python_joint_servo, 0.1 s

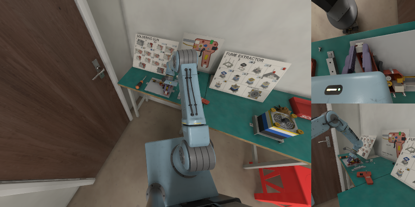R joints 4 58 -2 77 -12 98 -13, 572 7 51, -54 32 -78, 52 86 -1, 17. Torso joints 510. Head -9 55. Camera 11 174 687, 57 -9 -82, -15 -99 0
arm.servo_j([0.067, 1.014, -0.040, 1.352, -0.213, 1.704, -0.223])
arm.gripper.move(0.017)
torso.move(0.510)
head.move(-0.149, 0.960)

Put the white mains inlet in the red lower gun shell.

arm.servo_j([0.066, 1.022, -0.040, 1.351, -0.208, 1.694, -0.221])
arm.gripper.move(0.000)
